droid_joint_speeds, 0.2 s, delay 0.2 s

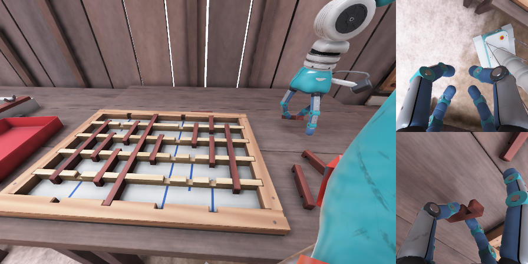R joints 12 115 -57 130 81 -40 -11, 211 -501 64, 0 0 -100, 72 70 0, 15, tips 0 -13 123, 76 0 122, 0 16 123, -75 0 122. L joints 81 79 -73 120 -80 85 -7, 389 303 226, -1 0 -100, 41 -91 0, 31, tips 0 22 123, 22 0 123, 0 -22 123, -22 0 123. Torso joints 491. Base. Head -43 38. Camera 139 -59 277, 58 -54 -61, -68 -73 0

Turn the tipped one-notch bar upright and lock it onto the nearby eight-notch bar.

[0.01, -0.06, 0.01, -0.08, 0.02, -0.03, -0.05, 0.99, 0.000, 0.000, 0.000, 0.000, 0.000, 0.000, 0.000, 0.000, 0.000, 0.000, 0.000, 0.000, 0.00, 0.00, 0.00, 0.00, 0.00, 0.00, 0.00, 0.75, 0.000, 0.000, 0.000, 0.000, 0.000, 0.000, 0.000, 0.000, 0.000, 0.000, 0.000, 0.000, 0.000, 0.000, 0.000, 0.00, 0.00, 0.00]
